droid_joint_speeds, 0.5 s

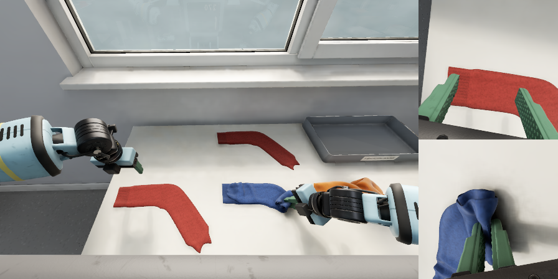R joints 91 69 -117 121 34 -37 -41, 389 -290 782, 39 24 -89, -77 -46 -45, 10. L joints 99 57 -99 113 -111 72 -120, 463 280 879, 17 0 -99, 0 -100 0, 70. Torso joints 464. Base. Head 0 48. Camera 155 0 1380, 67 0 -74, 0 -100 0

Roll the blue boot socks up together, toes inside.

[0.25, -0.10, -0.05, 0.00, 0.51, -0.23, -0.30, 0.96, 0.00, 0.00, 0.00, 0.00, 0.00, 0.00, 0.00, 0.36, 0.000, 0.000, 0.000, 0.000, 0.00, 0.00]
